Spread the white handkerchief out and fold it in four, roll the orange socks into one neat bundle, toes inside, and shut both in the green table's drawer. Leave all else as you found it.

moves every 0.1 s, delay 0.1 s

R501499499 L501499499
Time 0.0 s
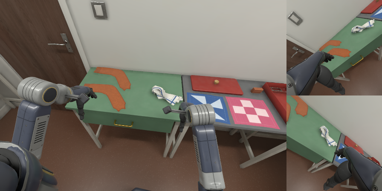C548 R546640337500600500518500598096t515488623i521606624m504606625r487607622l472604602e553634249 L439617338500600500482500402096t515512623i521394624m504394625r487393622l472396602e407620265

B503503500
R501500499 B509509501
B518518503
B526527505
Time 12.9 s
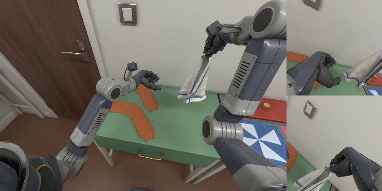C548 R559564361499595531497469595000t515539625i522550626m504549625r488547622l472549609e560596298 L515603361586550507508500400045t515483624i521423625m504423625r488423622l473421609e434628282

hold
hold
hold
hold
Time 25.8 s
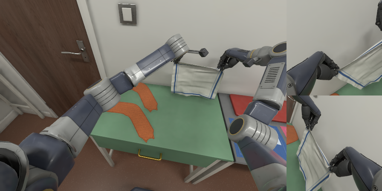C548 R597602389487595529460468586000t515539624i523550626m504549626r488547622l472549609e580594294 L543600398508595530476531408000t515459625i524451625m504452626r487453621l472451609e465582322

R496521474497498499500 L492520475
R495519470497499498500 L492519471498500501500
R494519468 L491520469498500501500
R494520468498500499500 L491522468
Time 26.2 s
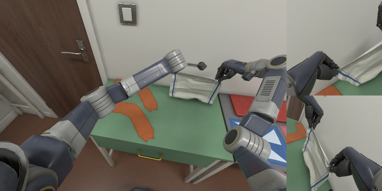C548 R596612379487596525456472585000t515539624i523551626m504549626r488547622l472549609e578604289 L541609389507596528477529407000t515459625i524451625m504452626r487453621l472451609e460590320

R494522469 L491524469e487520491
R495524470 L491525469e487519490
R495525470 L491527469e488521488
R495525469499500499500 L492528468
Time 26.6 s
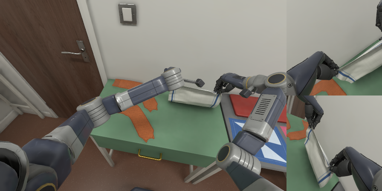C548 R593622366488596524456473586000t515539624i523551626m504549626r488547622l472549609e573616279 L538619375507596528477529407000t515459625i525451625m504452626r487453621l472451609e455600316

R495524469 L492527468
R495524470499500500500 L491527468
R495525470 L491527469499499500500
R495525470 L492527469e491518484
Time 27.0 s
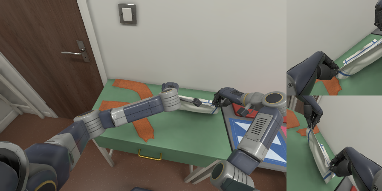C548 R591633353488597523456474586000t515539624i523551626m504549626r488547622l472549609e568625268 L536631362507596528477528407000t515459625i525451625m504452626r487453621l472451609e450609309

R495525470 L492527469e490517483
R495525470499500499500 L492527468e490518480
R495524470 L492527468e491517479
R496523471 L492525470
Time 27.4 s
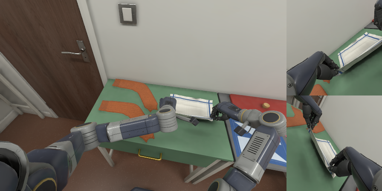C548 R588644341489597522456475586000t515539624i523551626m504549626r488547622l472549609e563632256 L533643349507596527478528407000t515459625i525451625m504452626r487453621l472451609e446617301

R496521474 L493523474
R497518478500500500500 L494520478
R498516482 L495516481
R498513484500500500500 L495513484
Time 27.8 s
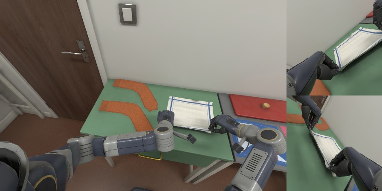C548 R587654330489597522455475586000t515539624i523551626m504549626r488547622l472549609e558635245 L531653338507596527477528407000t515459625i525451625m504452626r487453621l472451609e443624293

R499511486501500500500 L496511487
R500508490 L497508490
R500505493500500500500 L497505493
R500502496
